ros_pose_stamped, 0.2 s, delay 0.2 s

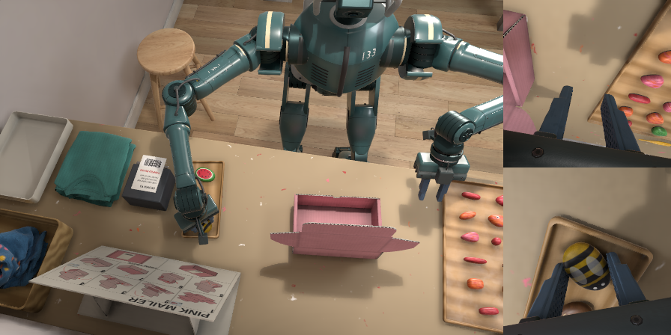R 556 -377 19, -3 -3 -100, 61 -79 1, 44. L 471 232 142, 42 1 -91, 1 100 1, 33. Base. Camera 892 -121 1114, -43 -11 -90, -10 99 -7
right_pose: {position: {x: 0.5558, y: -0.3774, z: 0.0185}, orientation: {x: 0.946, y: 0.324, z: -0.019, w: 0.010}}
right_gripper: {position: 0.0444}
left_pose: {position: {x: 0.4714, y: 0.2320, z: 0.1420}, orientation: {x: 0.004, y: 0.977, z: 0.006, w: 0.212}}
left_gripper: {position: 0.0335}
base: {forward: 0.0000, left: 0.0000, turn_left: 0.000}

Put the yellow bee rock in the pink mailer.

right_pose: {position: {x: 0.5565, y: -0.3767, z: 0.0435}, orientation: {x: 0.945, y: 0.326, z: -0.018, w: 0.011}}
right_gripper: {position: 0.0294}
left_pose: {position: {x: 0.4713, y: 0.2319, z: 0.1420}, orientation: {x: 0.004, y: 0.977, z: 0.006, w: 0.212}}
base: {forward: 0.0000, left: 0.0001, turn_left: 0.000}
